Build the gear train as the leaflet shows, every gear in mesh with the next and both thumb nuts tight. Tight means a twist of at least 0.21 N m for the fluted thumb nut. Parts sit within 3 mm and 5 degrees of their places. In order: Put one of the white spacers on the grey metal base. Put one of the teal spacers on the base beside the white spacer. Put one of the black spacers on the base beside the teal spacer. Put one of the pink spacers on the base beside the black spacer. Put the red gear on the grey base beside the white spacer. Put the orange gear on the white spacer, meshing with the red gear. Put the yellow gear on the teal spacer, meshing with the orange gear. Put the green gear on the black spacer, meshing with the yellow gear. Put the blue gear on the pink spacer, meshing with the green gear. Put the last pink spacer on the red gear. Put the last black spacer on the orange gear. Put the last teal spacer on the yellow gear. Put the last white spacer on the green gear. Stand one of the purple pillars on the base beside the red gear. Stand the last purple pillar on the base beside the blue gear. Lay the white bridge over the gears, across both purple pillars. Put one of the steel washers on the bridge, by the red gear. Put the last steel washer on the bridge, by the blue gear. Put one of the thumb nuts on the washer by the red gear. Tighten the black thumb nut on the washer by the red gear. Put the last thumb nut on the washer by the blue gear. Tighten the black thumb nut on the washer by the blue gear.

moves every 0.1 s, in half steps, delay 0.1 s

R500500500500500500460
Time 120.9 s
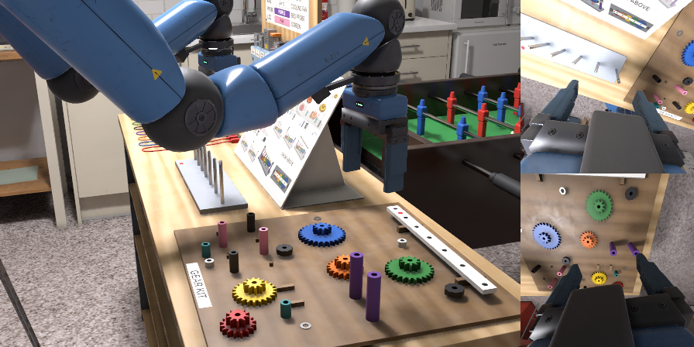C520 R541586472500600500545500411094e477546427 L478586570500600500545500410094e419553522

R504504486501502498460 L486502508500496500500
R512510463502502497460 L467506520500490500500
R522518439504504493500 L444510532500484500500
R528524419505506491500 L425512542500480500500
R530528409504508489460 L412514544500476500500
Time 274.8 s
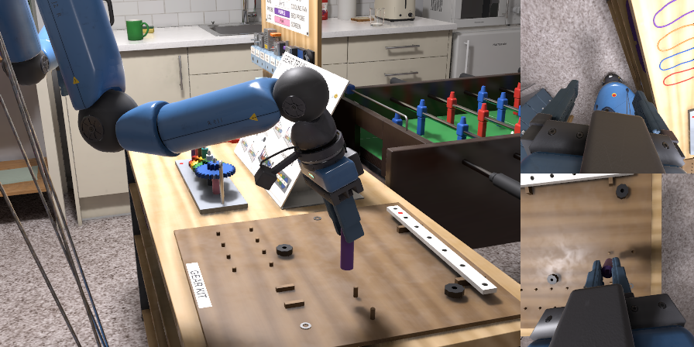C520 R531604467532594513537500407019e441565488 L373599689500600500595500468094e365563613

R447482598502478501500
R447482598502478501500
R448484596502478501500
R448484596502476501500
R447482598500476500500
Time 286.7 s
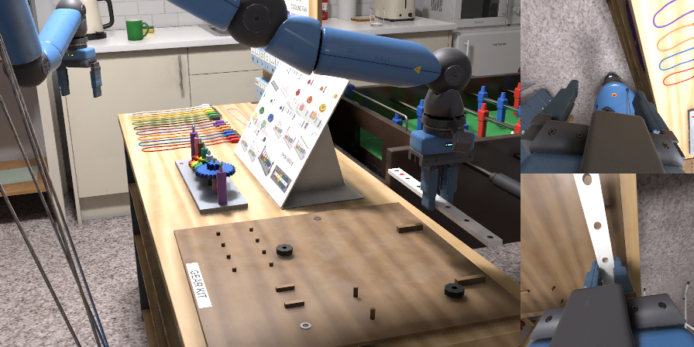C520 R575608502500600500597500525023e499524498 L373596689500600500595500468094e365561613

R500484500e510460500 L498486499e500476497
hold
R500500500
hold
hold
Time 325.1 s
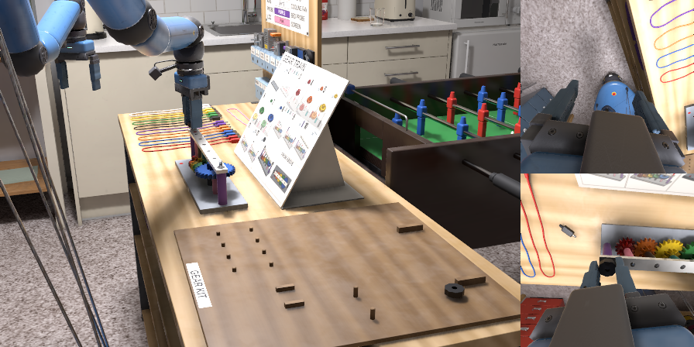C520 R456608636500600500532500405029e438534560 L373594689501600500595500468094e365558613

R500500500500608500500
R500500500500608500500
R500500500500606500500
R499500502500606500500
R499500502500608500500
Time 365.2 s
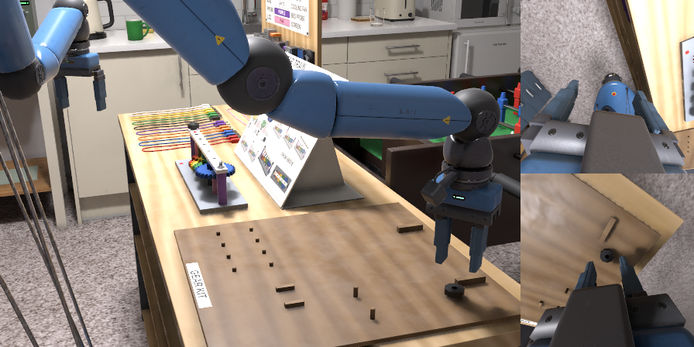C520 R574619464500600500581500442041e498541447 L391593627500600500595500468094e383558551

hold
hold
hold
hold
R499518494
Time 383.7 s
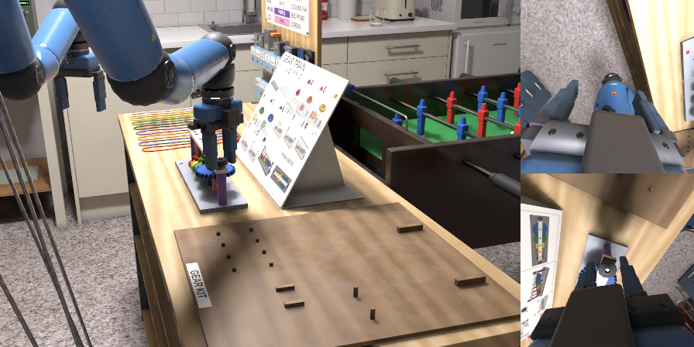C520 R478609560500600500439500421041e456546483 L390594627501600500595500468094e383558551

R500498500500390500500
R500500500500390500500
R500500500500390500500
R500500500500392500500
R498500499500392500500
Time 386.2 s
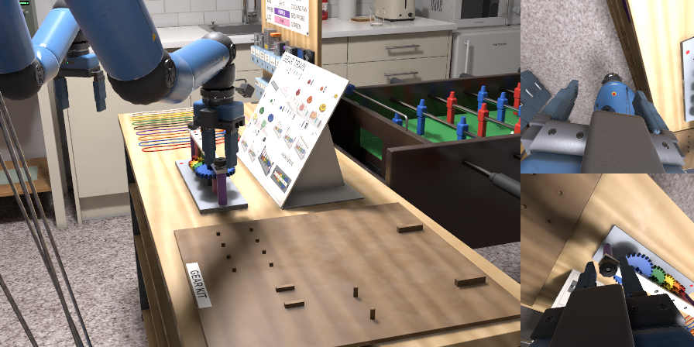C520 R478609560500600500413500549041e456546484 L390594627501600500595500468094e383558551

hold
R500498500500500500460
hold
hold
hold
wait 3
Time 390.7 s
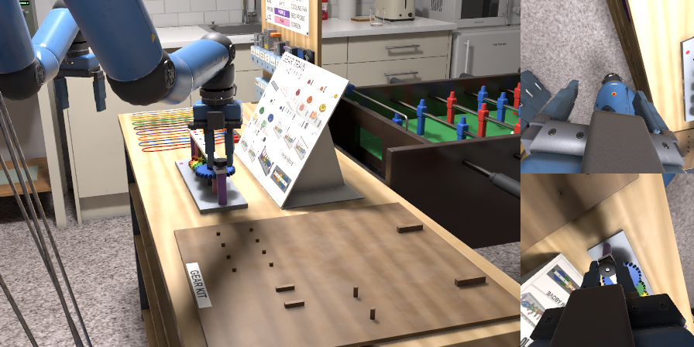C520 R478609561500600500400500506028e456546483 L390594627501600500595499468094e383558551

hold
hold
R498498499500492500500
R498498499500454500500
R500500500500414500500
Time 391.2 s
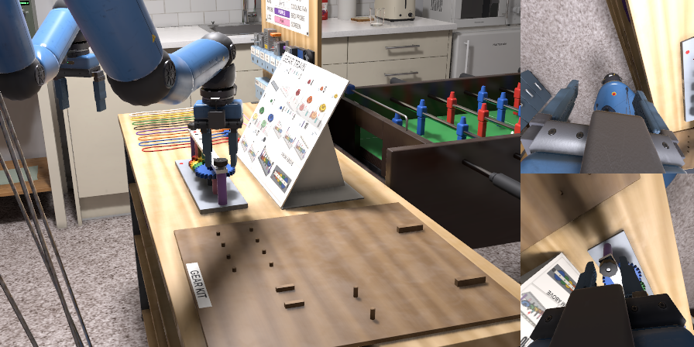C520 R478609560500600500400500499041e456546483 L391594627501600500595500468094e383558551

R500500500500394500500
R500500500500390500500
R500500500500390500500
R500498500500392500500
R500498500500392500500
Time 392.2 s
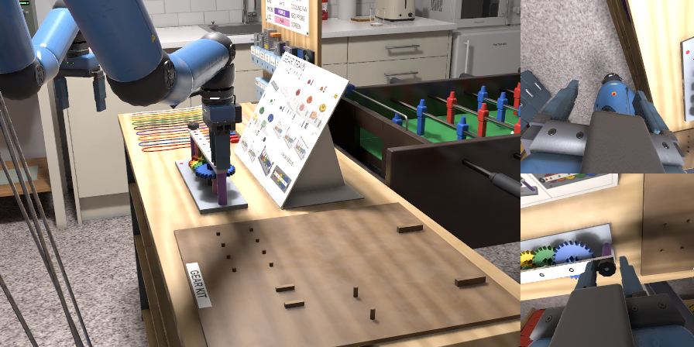C520 R478609560500600500537500407041e456546483 L390594627501600500595500468094e383558551

R500498500500390500500
R500500500500390500500
R500500500500392500500
R500500500500390500500
R501500498500390500500
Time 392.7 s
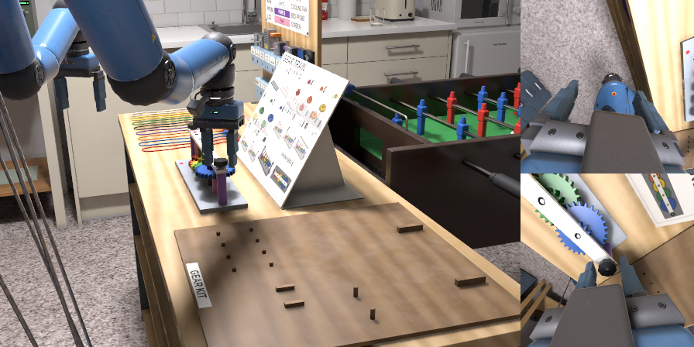C520 R478609560500600500600500495041e456546484 L390594627501600500595500468094e383558551

R501498498500392500500
R498498499500392500500
R500500500501390498500
R500500500501390498500
R498500499500392500500
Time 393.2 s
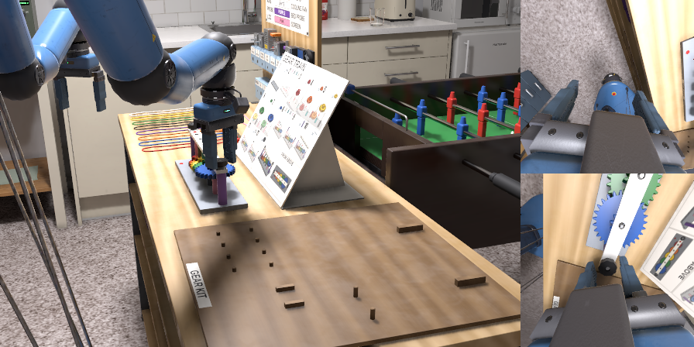C520 R478609560500600500555500584041e456546483 L390594627501600500595500468094e383558551

R498498499500390500500
R500498500500390500500
R500500500500392500500
R500500500500392500500
R500500500500390500500
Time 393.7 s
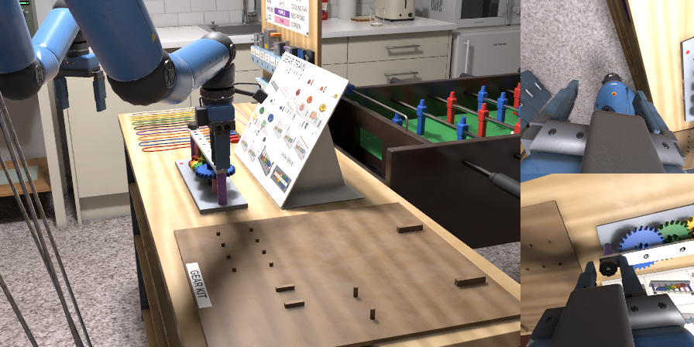C520 R478609560500600500465500594041e456546484 L390594627501600500595500468094e383558551

R500500500500398500500
R500500500500436500500
hold
hold
hold
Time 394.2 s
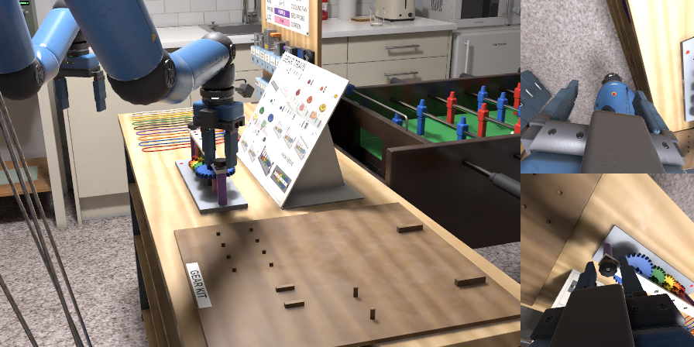C520 R478609560500600500413500549041e456546484 L390594627501600500595500468094e383558551

R500498500500500500460
hold
hold
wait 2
R501500498
R501500498500526500500
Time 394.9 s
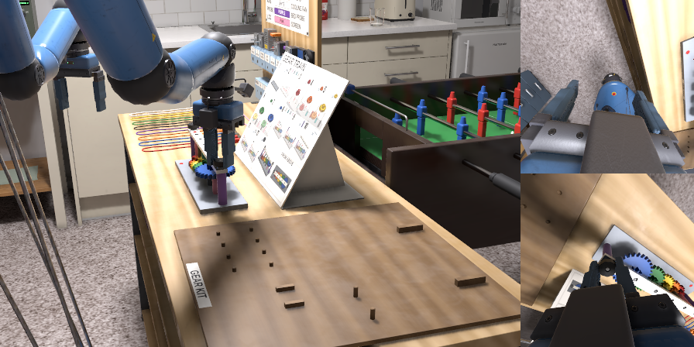C520 R478609560500600500413500549028e456546484 L390594627501600500595499468094e383558551

R501500498500570500500
R501500498500598500500
R501500498500608500500
R501500498500610500500
R501500498500610500500
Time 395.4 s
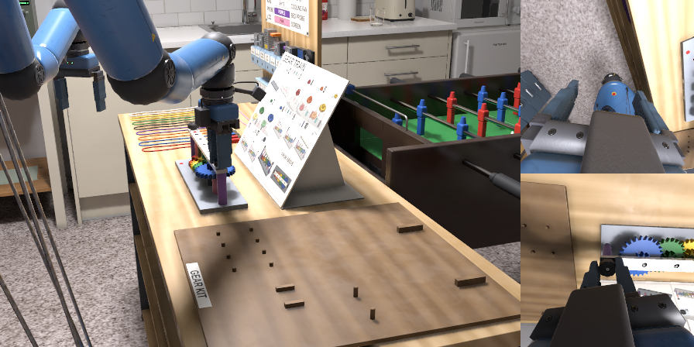C520 R478609560500600500461500592028e456546484 L390594627501600500595499468094e383558551

R501500498500610500500
R501500498500608500500
R501500498500610500500
R501500498500610500500
R501500498498610499500
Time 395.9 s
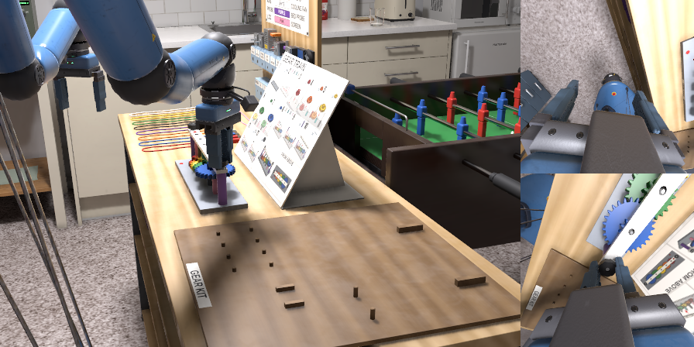C520 R478609561500600500560500580028e456546484 L390594627501600500595499468094e383558551

R501500498498608499500
R501498498500608500500
R501498498500610500500
R500498497500610500500
R500498497500608500500
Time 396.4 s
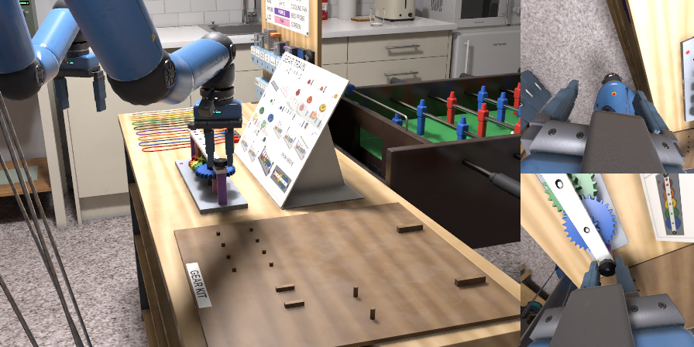C520 R478609561500600500598500479028e456546483 L390594627501600500595499468094e383558551

R500498497500610500500
R500498497500610500500
R500498497499608502500
R500498497499608502500
R500498497500610500500
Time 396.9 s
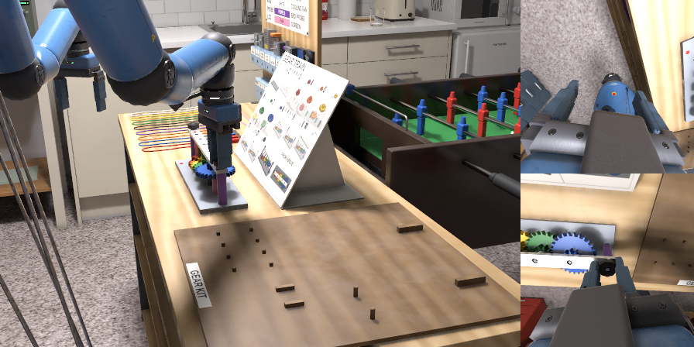C520 R478609561500600500532500405028e456546484 L390594627501600500595499468094e383558551

R500498497500610500500
R500498497500610500500
R500498497500610500500
R501498498500610500500
R501498498500608500500
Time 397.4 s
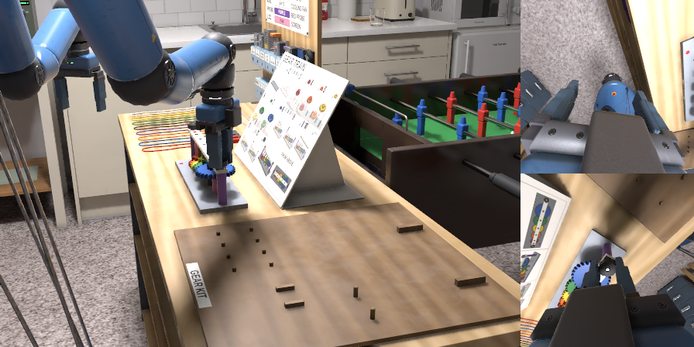C520 R478609560500600500434500425028e456546483 L390594627501600500595499468094e383558551

R501498498500608500500
R501498498500610500500
R501498498500586500500
R501498498500540500500
hold
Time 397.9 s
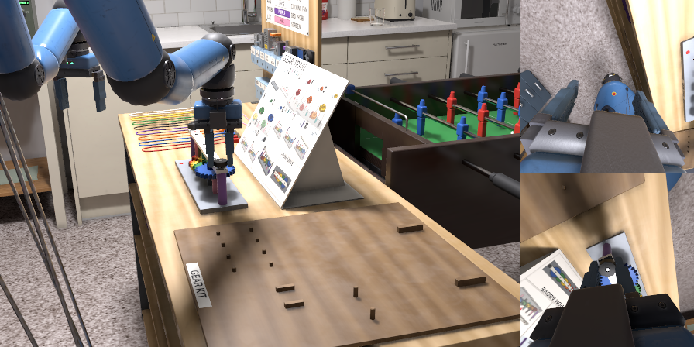C520 R478609560500600500400500505028e456546483 L390594627501600500595499468094e383558551

hold
R501498498500500500514
R501498498500500500513
hold
hold
R498498499500492500500
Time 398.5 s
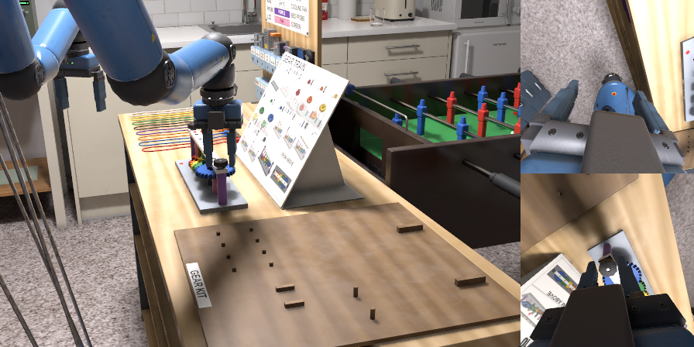C520 R478609560500600500400500506042e456546483 L390594627501600500595499468094e383558551

R498498499500456500500
R500500500500420500500
R500500500500404500500
R500500500500400500500
R500500500500398500500
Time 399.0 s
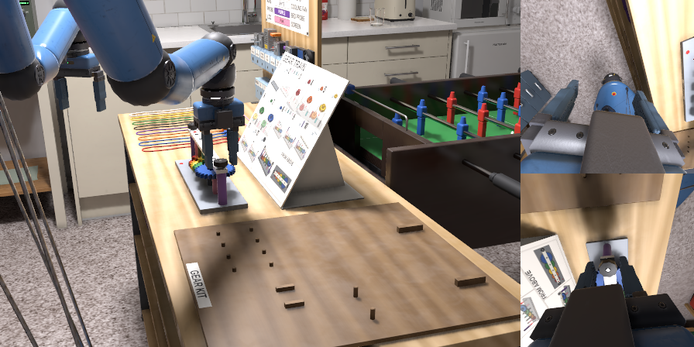C520 R478609560500600500410500457041e456546483 L390594627501600500595499468094e383558551

R500498500500398500500
R500498500500400500500
R500500500500400500500
R500500500500400500500
R498500499500400500500
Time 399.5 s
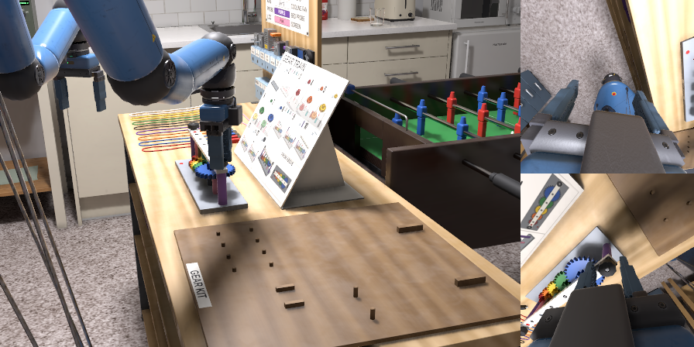C520 R478609560500600500484500401041e456546484 L390594627501600500595500468094e383558551

R498498499500400500500
R500500500500400500500
R500500500500400500500
R500500500500400500500
R500498500500400500500
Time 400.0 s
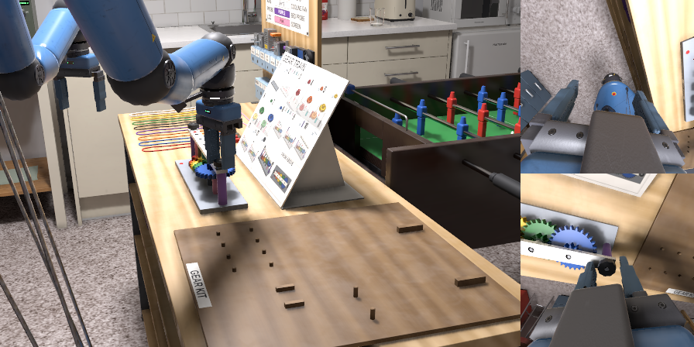C520 R478609560500600500577500437041e456546483 L390594627501600500595500468094e383558551

R500498500500400500500
R500500500500400500500
R500500500500400500500
R500500500500400500500
R498498499500400500500
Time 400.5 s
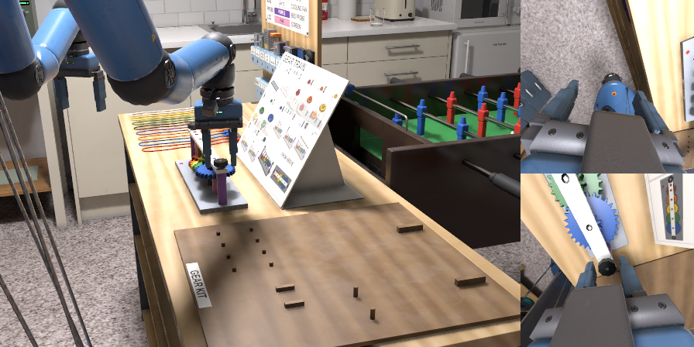C520 R478609560500600500599500517041e456546484 L390594627501600500595500468094e383558551

R498498499500400500500
R500500500500398500500
R500500500500400500500
R500500500500408500500
R500500500500442500500
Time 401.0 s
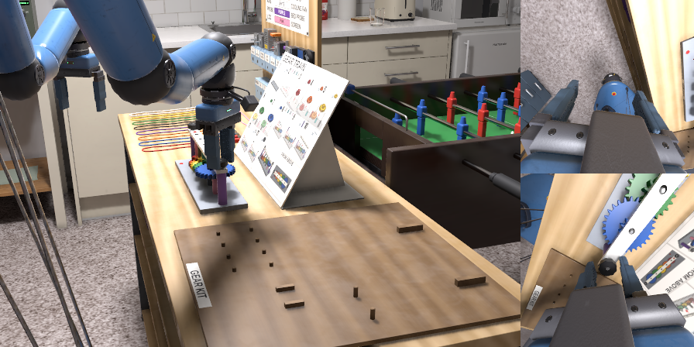C520 R478609560500600500543500590041e456546484 L390594627501600500595500468094e383558551

R500500500500480500500
hold
hold
R501498498500500500460
hold
hold
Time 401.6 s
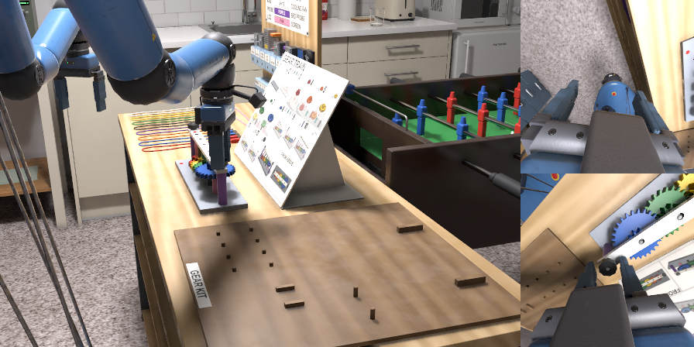C520 R478609560500600500518500598041e456546484 L390594627501600500595499468094e383558551

hold
hold
hold
R498500499
hold
R498500499500524500500
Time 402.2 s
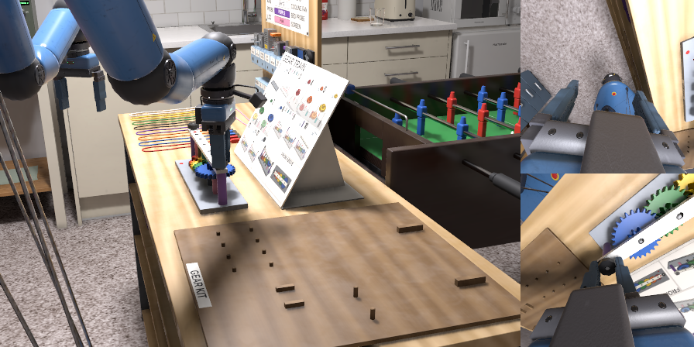C520 R478609560500600500518500598028e456546484 L391594627501600500595500468094e383558551

R498500499500568500500
R498500499500598500500
R498500499500606500500
R498500499500606500500
R500500500500606500500
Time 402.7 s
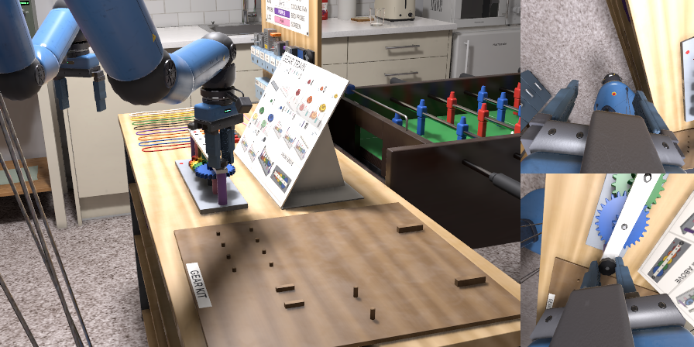C520 R478609560500600500580500560028e456546483 L391594627501600500595500468094e383558551

R500500500500606500500
R500500500500606500500
R500500500500606500500
R500500500500606500500
R502500501498606499500
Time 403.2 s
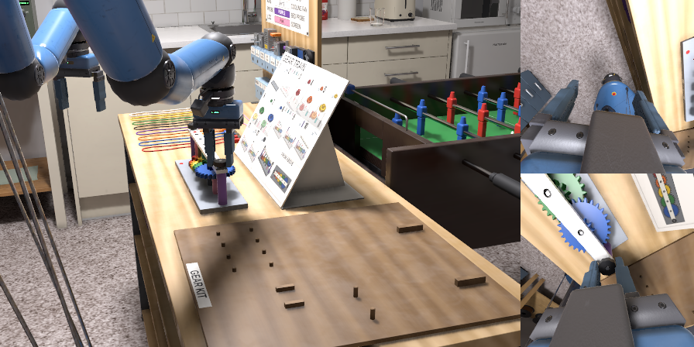C520 R478609560500600500593500465028e456546483 L390594627501600500595499468094e383558551

R503498500498606499500
R503498500500606500500
R503498500500608500500
R503498500500608500500
R503498500498606499500
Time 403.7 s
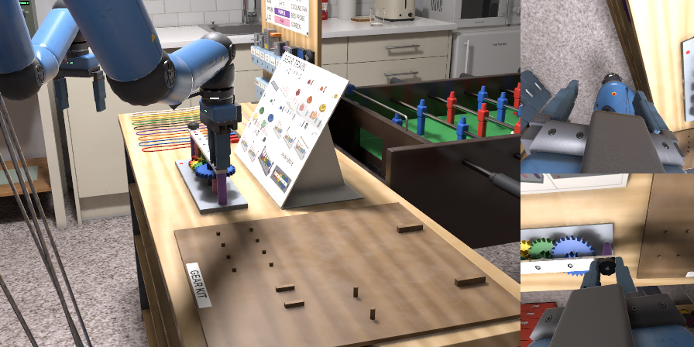C520 R478609560500600500529500404028e456546483 L390594627501600500595499468094e383558551

R504498498498606499500
R502498497500608500500
R502498497500584500500
R502498497498542499500
hold
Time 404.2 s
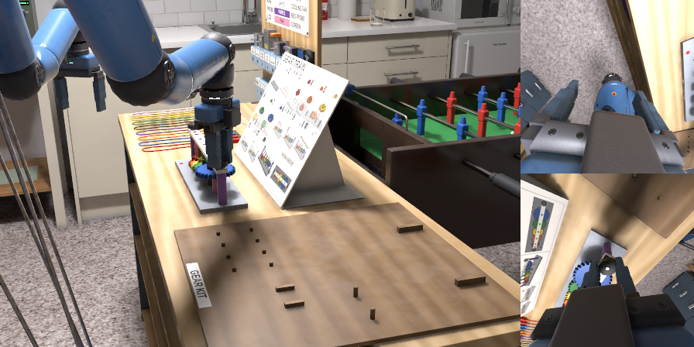C520 R478609561500600501441500419028e456546483 L390594627501600500595499468094e383558551

hold
R502498497500502500500
R502498497500516500500
R502498497500540500500
R501498498500556500500
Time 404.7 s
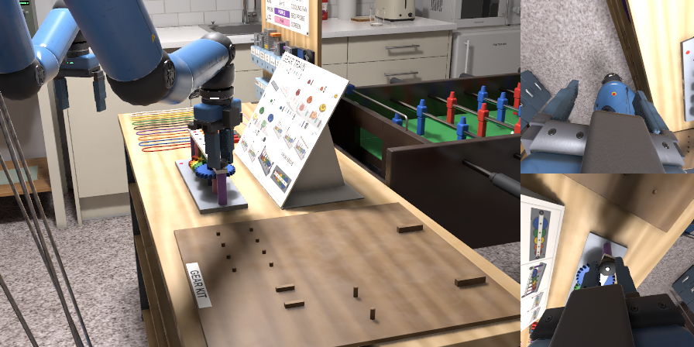C520 R478609561500600500434500425029e456546483 L390594627501600500595499468094e383558551

R498498499500560500500
R498498499500546500500
R500498500500522500500
hold
R500500500500504500500
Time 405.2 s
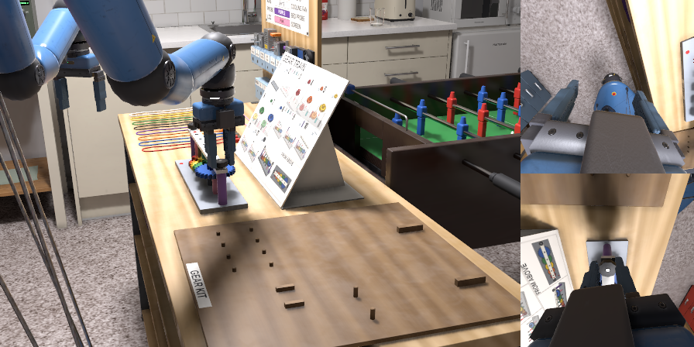C520 R478609560500600500410500457028e456546483 L391594627501600500595500468094e383558551

hold
hold
R499500502500502500514
R499500502500502500509
hold
hold
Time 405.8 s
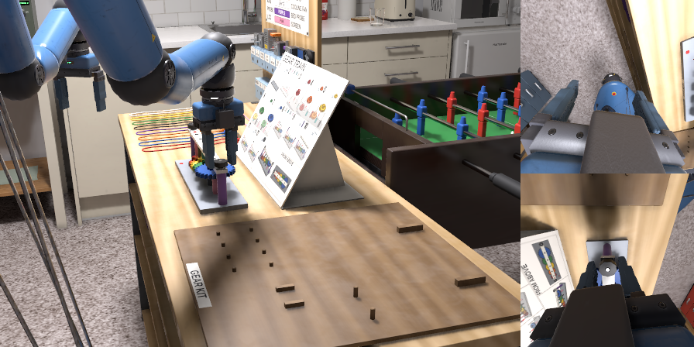C520 R478609560500600500409500458042e456546484 L391594627501600500595500468094e383558551

R500488497
R500468497
R497460490
R490466477
R480474457
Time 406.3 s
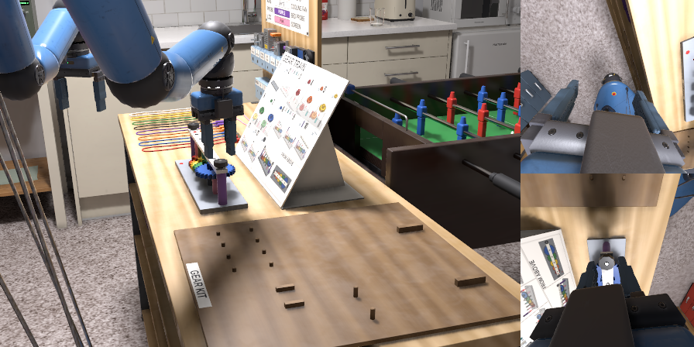C520 R477602558500600500409500458037e455548481 L391594627501600500595499468094e383558551

R474478436
R469480425
R467480421
R471482429
R478488447
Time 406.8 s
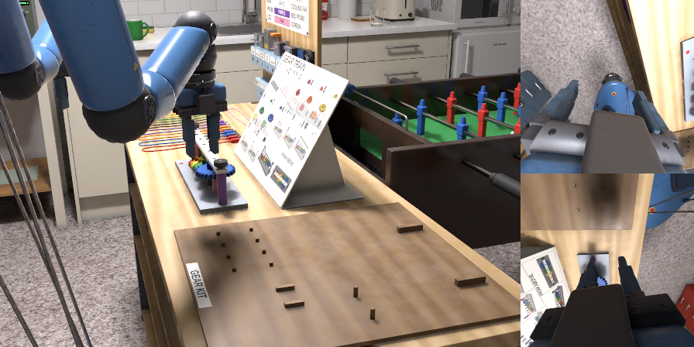C520 R469596539500600501409501458037e449557464 L390594627501600500595499468094e383558551

R486492469
R493496487
hold
R500500500
hold
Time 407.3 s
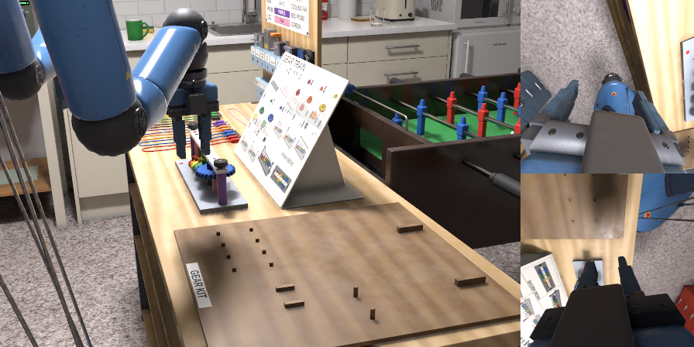C520 R467595535500600500409500458037e448558460 L390594627501600500595499468094e383558551

hold
hold
hold
hold
hold
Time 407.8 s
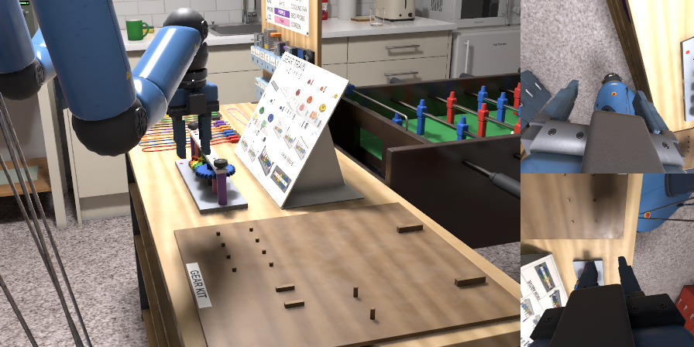C520 R467595535500600500409500458037e448558460 L390594627501600500595500468094e383558551

R500500500
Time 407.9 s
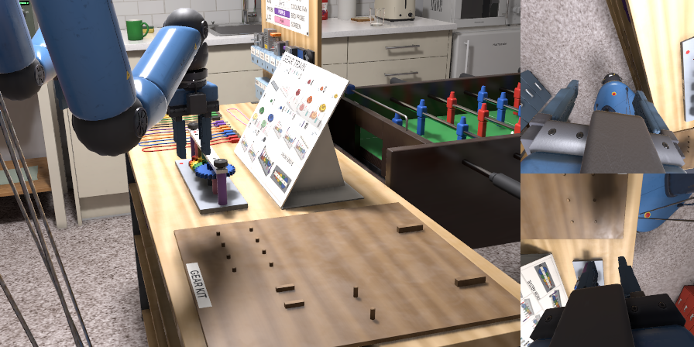C520 R467595535500600500409500458037e448558460 L390594627501600500595500468094e383558551

done
